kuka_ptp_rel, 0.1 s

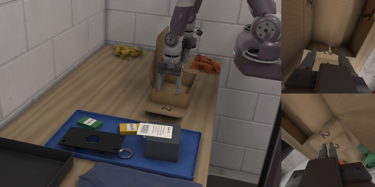R joints -7 21 43 102 -2 14 -53, 378 -152 914, 2 -1 -100, 89 -46 2, 10. L joints -9 32 37 99 -1 13 -82, 392 136 882, 0 0 -100, -100 3 0, 69. Torso joints 779. Base. Camera 195 1418 1476, 22 -87 -44, -96 -27 6

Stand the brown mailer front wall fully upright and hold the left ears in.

R: PTP_REL {A1 3.81, A2 0.42, A3 -0.17, A4 0.18, A5 0.38, A6 1.84, A7 4.97}
R: GRIP(15.0)
L: GRIP(70.0)
